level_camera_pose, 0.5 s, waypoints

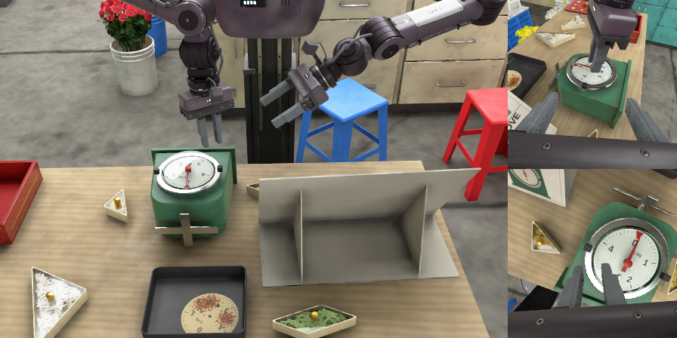R -116 717 1008, 5 99 -12, -89 -1 -46, 22. L 22 666 1042, -84 50 -22, -26 0 97, 85. Base. Camera 921, -2 62 78, 100 3 0
R471679502505599488411499454022 L505666510416550478474500597085 B500500500

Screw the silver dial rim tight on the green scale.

R452671495515590458407499464085 L505666511416550478474500597085
